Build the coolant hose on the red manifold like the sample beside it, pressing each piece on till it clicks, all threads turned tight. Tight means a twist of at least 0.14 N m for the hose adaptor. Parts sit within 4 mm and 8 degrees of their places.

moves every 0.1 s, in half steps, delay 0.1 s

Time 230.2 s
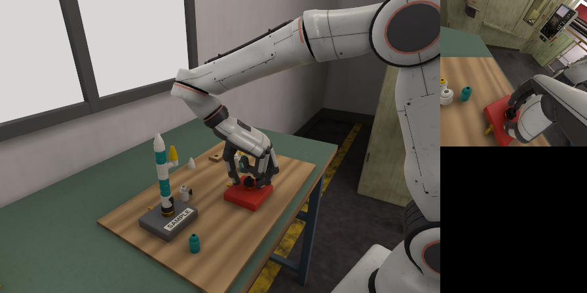C526 R515601403499600499599501512040t521536676i534597678m509597678r486556591l470556584e571503347

R504498498500398500500r500501502
R504498498502398501500r500501502l501500501
R503498500502400501500
R503496500502408501500
R501496498500420503500t500504500i500495500m500495500
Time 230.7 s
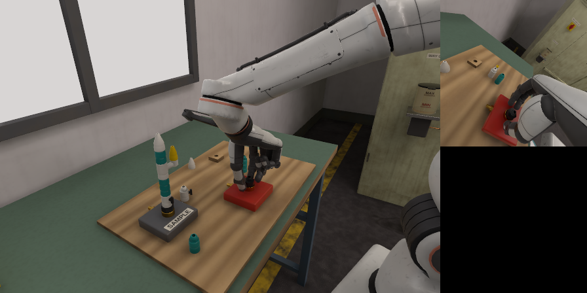C526 R516601403501600499547500588040t521536676i534597678m509597678r486557594l470556585e596499335

R504498498500438503500t500509500i500490500m500489500
R503498500502460501500t500501500i500499500m500499500
R503498500502482501500t501505499i499498499m500498499r500500498l500500498
Rt500501500i500496500m500496500r500500501l500499500
Ri500496500m500495500r500500501
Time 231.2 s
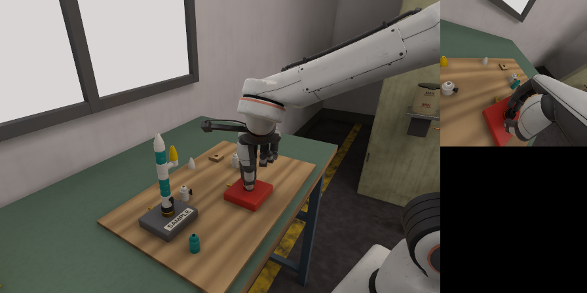C526 R516601403501600500507500600028t521542676i533592677m509592677r486557593l470556584e607500330

Rt500502501i500497501m500496501r500500501l500500501
R500500500t500503500i500498500m500498500
Rt500504500
Rt500502499m500498499l501500499
Rt501506498i499496499m499496498r500501497l501500497
R500500500500508500500t501510497i499494498m499494497r500500496l501501496
R500500500500530500500r500500496
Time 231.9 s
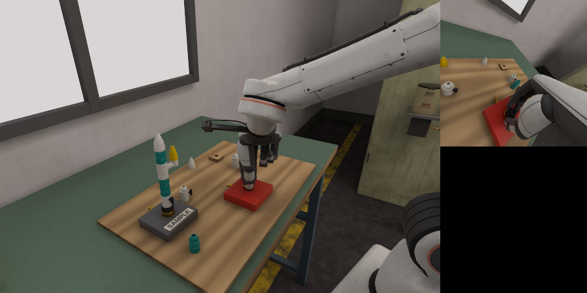C526 R516601403500600500508500600021t521544676i534587678m509586678r486557592l470556583e606500331

R499500502500554500500t501508498m500496498r500500496l501501496
R499498502500578500500t502509498m500495499r500500496
R499498502500594500500t502511498m500495499r500501496l501501497
R499500502500600500500i499495498r500501496l500501497
R498500503498604499500t503511497r500501496l500501497
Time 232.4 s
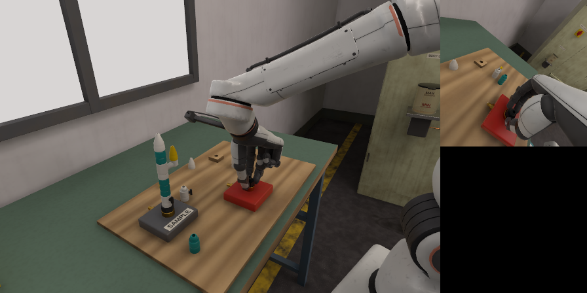C526 R516601403499600501568500573020t520545676i534586678m509586678r486558586l470557578e584500340

R499500504498602499500m500494497r499501496l500501497
R499500504498602499500
R500500503498604499500i499494499m500493497r499501497l500501497
R500500503497602500500
R500500503499594502500r500502498
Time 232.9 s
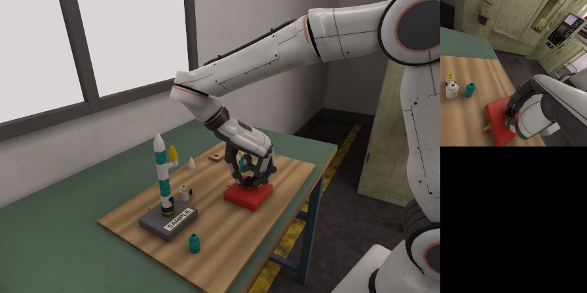C526 R515601403500600501599500484020t520546676i534587678m509587678r486559581l469559573e565507354

R500500503499582502500t502505499i499496499m500496499r500501500
R500500503499562502500t500501500i500499500m500499500r500500501l500500501
R500500503499542502500t500499500i500501500m500501500r500499501
R502500501499518502500t500498500i500501500m500501500
Rt500497500i500502499m500502499
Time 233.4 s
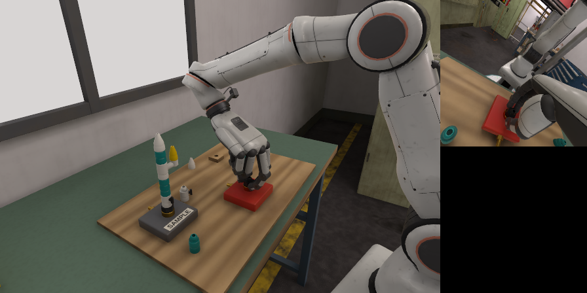C526 R515601404501600500572499431022t520545676i534589679m509588679r486559581l469559573e564509361

Rt500497500i500502499m500503499
R502498501502490501500t500492500i499509499m500510499r500499503l501498503
R503498500502470501500t501493500i499508500m500509500r500499506
R501498498500444500500m500506500r500499504l501497507
R501498498500420500500r500499508l500499505
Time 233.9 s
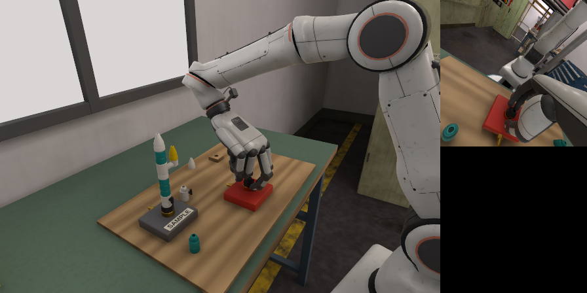C526 R515601404500600500582500443040t520536676i533597678m509598678r486558585l469557576e564508358

R501498498500406500500l500500505
R502498497500400500500r500500506l501500502
R504498498500398500500l501500502
R504496498503396500500l501500502
R503496500503396500500r500500501l500500502
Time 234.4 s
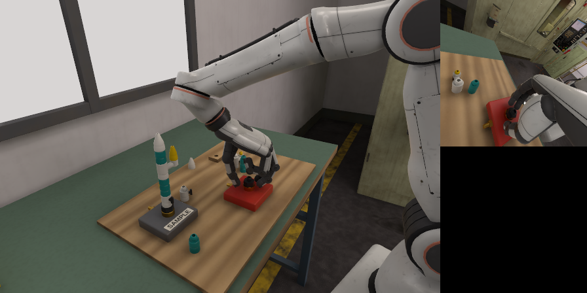C526 R515601404500600499595501531041t521535676i533598678m509598678r486557593l470556582e575502345

R503498500500396500500l500499502
R504498498500400500500
R504496498502406501500
R504496498500418503500t501503500i500496500m500496500
R503498500500438503500t501509500i500491500m500490500
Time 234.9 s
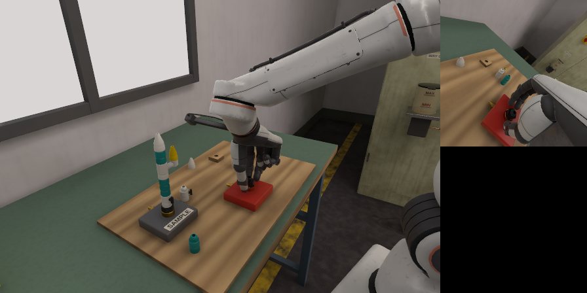C526 R516601403501600499530500595041t521535676i533598678m509598678r486557594l469555585e601500333

R503498500502458504500t500510500i500489500m500489500
Rt500499500i500501500m499500500
R502500501502496501500t500502499i500500499m500500499r500500498l501500499
Rt501508498i500496499m500497499r500500496l501501496
Rt501512498i499493499m500493499r500500496
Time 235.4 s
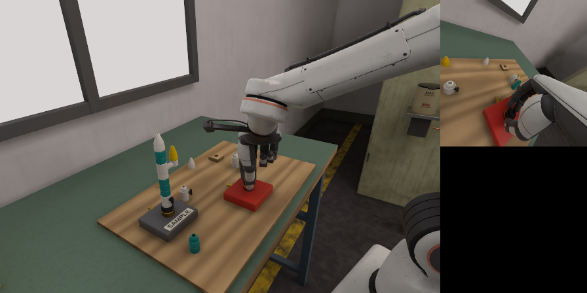C526 R516601403500600500504500600027t521542676i533591677m509591677r486557593l470555584e607500330

Rt501511498i499495499m500495499r500500496l501501496
R502498501i499496499r500500496l501501496
Rm500496498r500500496
Rt501510497i500496499r500501496l500501497
R502500501500512500500m500496499r500501496l500501497
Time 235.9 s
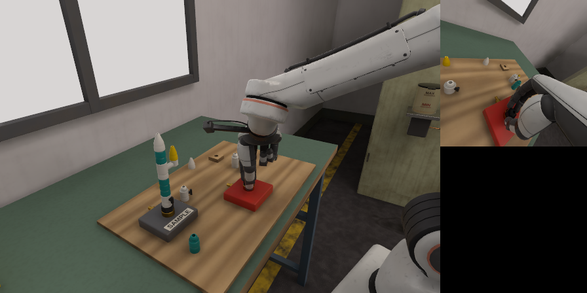C526 R516601403500600500505500600021t522545676i533587677m509587677r486557586l470557578e607500330

R502500501500536500500r499501496l500501497
R499498502500562500500r499501496l500501497
R499500502500586500500
R498500503500600500500t501511498i499496499r500502498l500501498
R498500503498604499500
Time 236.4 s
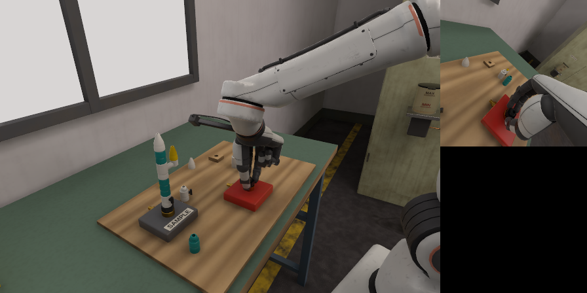C526 R516601403499600501555500583020t521545676i534587677m509586677r486558581l469559573e589500338

R499500502498592499500
R499500502498572499500t503510497r499502499
R500500503498548499500
R500500503498522499500
hold
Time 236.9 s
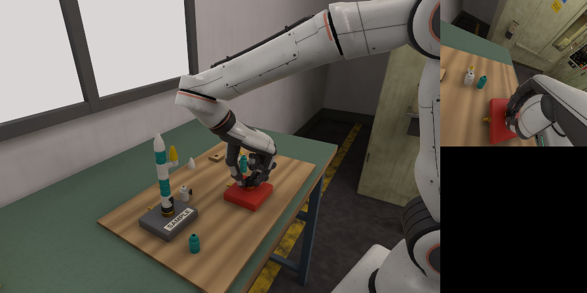C526 R515601403500600500595500531020t520546676i533587677m509588678r485561579l469560572e573503346

hold
Rt504510498m499495498
Rt504512497i499494498m499494497
Rt505518495i499491497m499491496
R503500500500502500500t504519494
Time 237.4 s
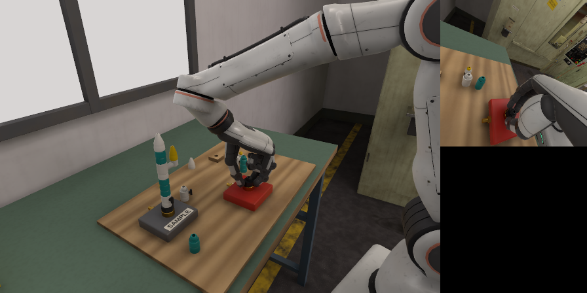C526 R515601403500600500595500531020t521546676i533587677m508587677r485561579l469560572e573503346

R503500500500514500500t504520494i498490497m500491496
R502498501500530500500m500491497
R502498501500544500500
R503500502500556500500
R503500502499562502500
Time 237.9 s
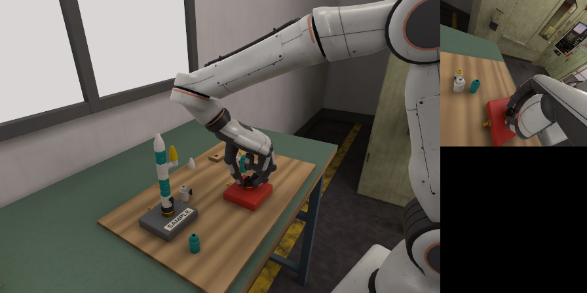C526 R515601404500600500600500505019t521546676i533587677m508586677r485561579l469560572e567505351

R503500502499564502500
R504500501500566500500
R506500502500564500500
R506498502500562503500t509520494m500489495
R506498502500556503500
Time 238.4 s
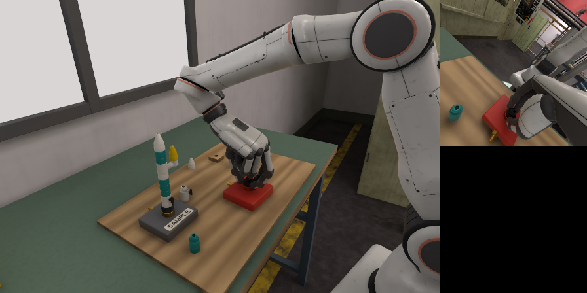C526 R515601404501600500585499448018t516547675i533586677m509587678r485561579l469560572e564508359

R506498502499546502500t512520495
R504498501499534502500
R506498499500518503500t514520494
hold
R503500500500488500500t516521494
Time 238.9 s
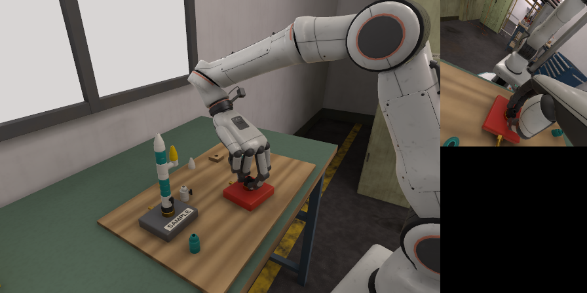C526 R516601404500600500566500424019t515546676i533585677m509588678r485561579l469560572e565509361

R500500497500474500500t513517495i499493498m499490496
R500498497502470501500t504506499i499497500m500497499
R501498498500474500500t497499500i500499500m500501500
R503500500500484500500i499500499m500503500
Rt496498499i500500499m500504500
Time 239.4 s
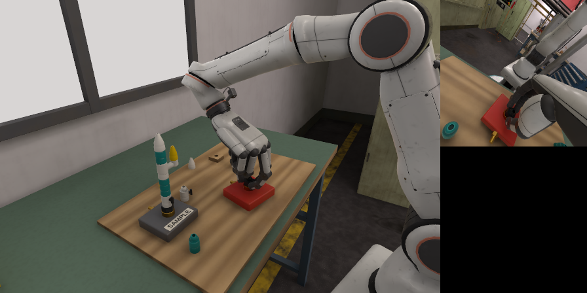C526 R516601404500600500581500441021t518545676i534588678m509587678r485561579l469560572e564508359

Rt498497499i500501499m500503500
R500498500500500500500t500494500i500505500m500505500r500499501l500499501
Rt503494501i500507500m500505500r500498506l501497504
Rt505496501i500507501r500498505l502496506
Ri500502501r500498509l501498507
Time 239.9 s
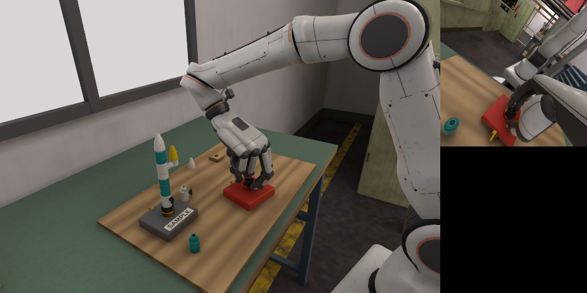C526 R515601404500600500581500442034t517539676i534594677m509594678r486559583l469557575e564508359

Rt503499500
Ri500499500r500500505l500500503
Rr500500503l501500502
Rr500500503l501500502
R504498498l501500503
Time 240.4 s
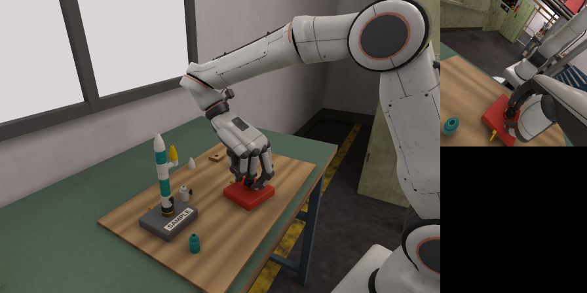C526 R515601404500600500581500442036t521538676i534595678m509595678r486557592l470556582e564508359

Rr500500502
hold
R503500500
hold
R503490500500498500500t500496500i500504500m500503500
R500470500500496500500
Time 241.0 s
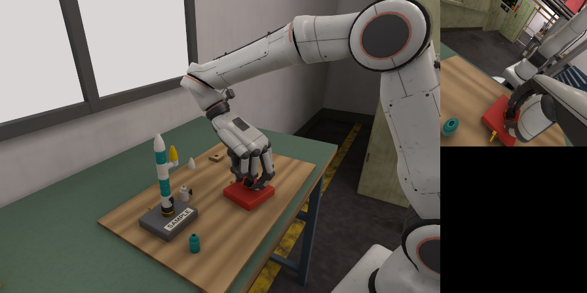C526 R516601404500600500581500442036t521538676i534595678m509595678r486557594l470556584e564508359

R497458500500484500500m500503500
R493458499500464500500
R484462498500444500500
R475470496500432500500
R470478497500426500500
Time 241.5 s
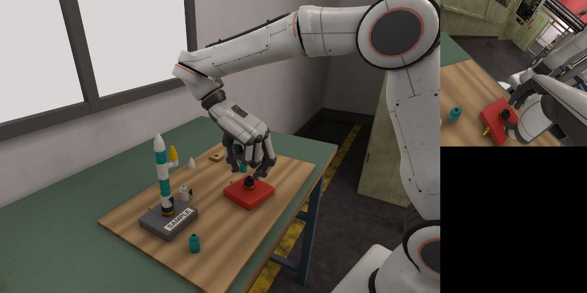C526 R513591404499600499596500471043t521534676i534599678m509599678r486557594l470556584e565506354

R470486497501426498500
R470492497503426500500
R470496497502426501500
R471498498502424501500
R471500498502426501500
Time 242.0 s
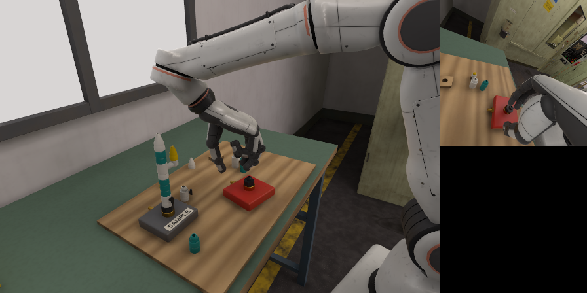C526 R504588403500600500591500542043t521534676i534599678m509599678r486557594l470556584e570503345

R471500498500426503500
R473500499500424503500
R474502497500426503500
R472504496500426503500
R472504496500424503500
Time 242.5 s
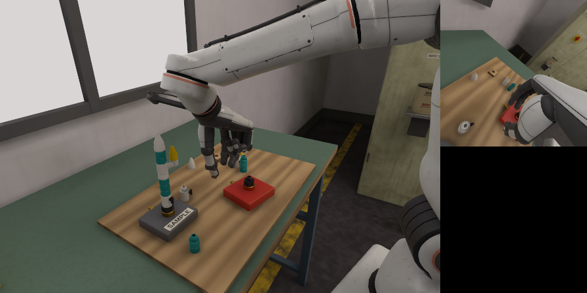C526 R496589402501600500541500591043t521534676i534599678m509599678r486557594l470556584e583500339

R474504497500424503500
R473504499499426504500
R471506498499426504500
R471506498499428504500
R470508497499430504500
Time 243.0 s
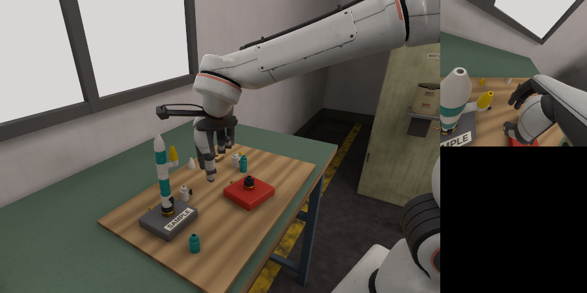C526 R487591402502600500470501595043t521534676i534599678m509599678r486557594l470556584e594499336

R471506498499438504500
R473508499499444504500
R472506501499450504500
R469508501499456504500
R469510501499466504500
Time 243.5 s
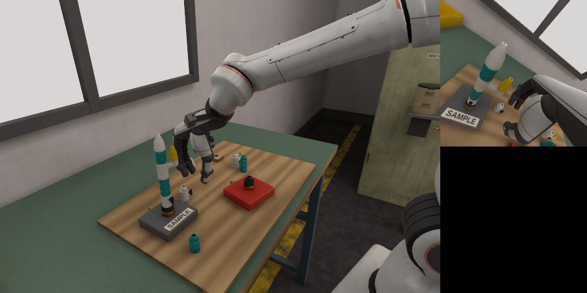C526 R478593401502600501423501564043t521534676i534599678m509599678r486557594l470556584e592499337

R473518499498482503500
R477522500
R487516500
hold
R501498498500500503500
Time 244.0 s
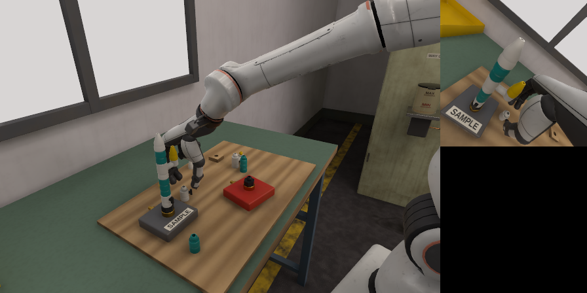C526 R472598401501600500416501554043t521534676i534599678m509599678r486557594l470556584e587500340

hold
hold
R500510500500492500500
R497522500500486500500
R499532502499490502500
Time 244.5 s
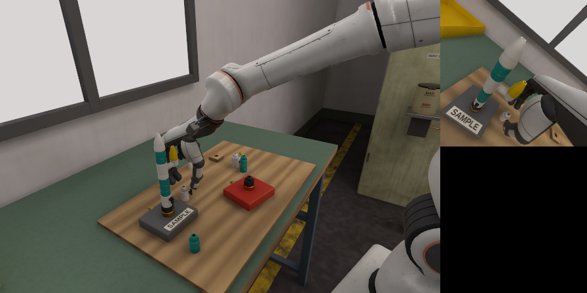C526 R472600401500600500414500551043t521534676i534599678m509599678r486557594l470556584e586500340

R502534501t501502500i500497500m500497500
R503528500t501508500i500492500m500492500
R503520500t500511500i500488500m500488500
Rt500510500i500488500m500488500
Rt500509500i500489500m500490500
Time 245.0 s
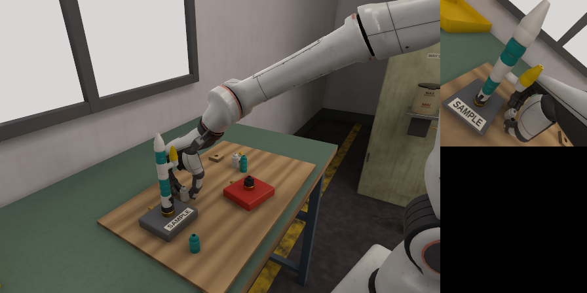C526 R471607401500600500412500548025t521543676i534589678m509589678r486557594l470556584e584500342

Rt500508500i500495500m500495500
Rt500503499i499497499m500498499
Rt502518493i498491496m499491495r500500496l500500497
Rt504531487i497484493m499485492l501500496
Rt504535486i497483493m499483492r500500496l501501496
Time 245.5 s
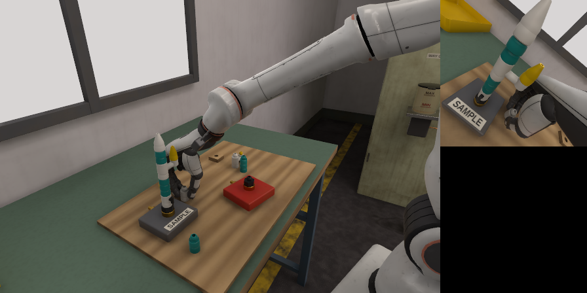C526 R471607401500600500412500548014t521547676i534583678m509583677r486557592l470556583e584500342

Rt504535486i496481493m499482492r500500496l501501496
Rr500500496
Rr500501496l500501497
Rr500501496l500501497
hold
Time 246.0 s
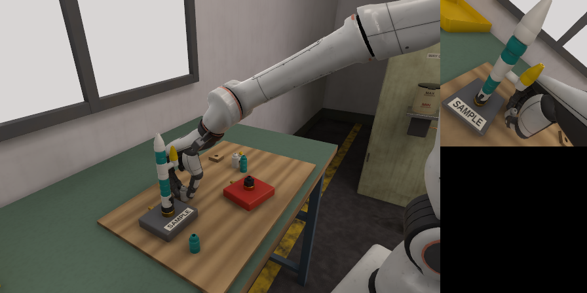C526 R471607401500600500412500548012t522549675i534583678m509582677r486558586l470557577e584500342

R503496500r500501496l500501497
R510482500500502500500
R522468502500506500500
R539462502500518500500r499502498l500501498
R554464502500532500500
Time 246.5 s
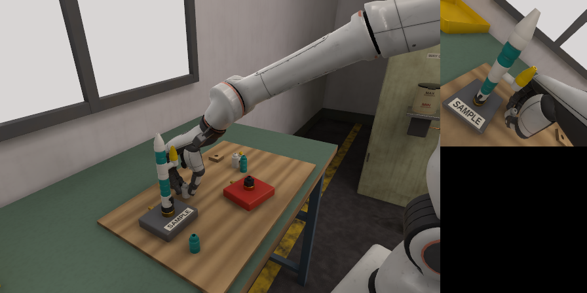C526 R474602401499600500414499552012t522549675i534583678m509582677r486559581l469559573e589500339

R562468502501542498500
R562472502500548497500
R565472505500556497500
R570470504502564497500
R575468505502568497500
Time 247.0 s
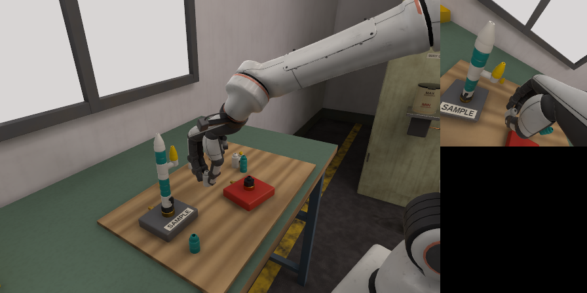C526 R491594402498600499446500584012t522549675i534583678m509582677r486560580l469559572e603500331

R579470506501568496500
R578474505501558496500
R575480505501546496500
R563492504498530496500
R542510502
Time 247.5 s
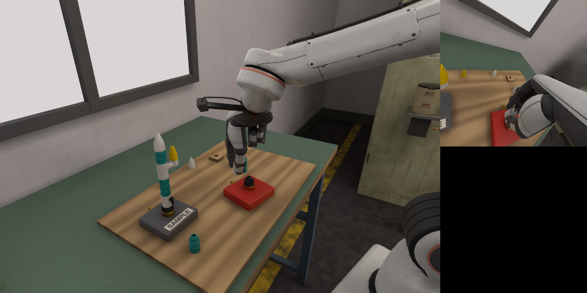C526 R512587403498600501497499600012t522549675i534583678m509582677r486560580l469559572e612501328

R524518501
hold
hold
hold
R500500500501500498500
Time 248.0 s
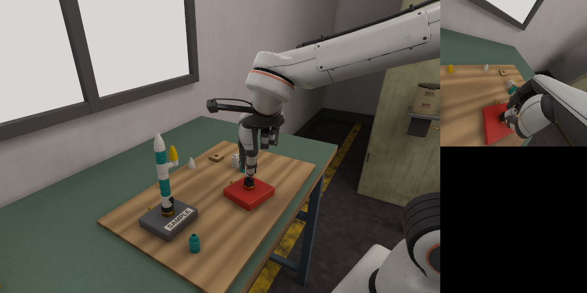C526 R516590403499600500499500600012t522549675i534583678m509582677r486560580l469559572e612502327

hold
R502506501503500500500
R503514502503500502500
R503518502
R502516501502500501500
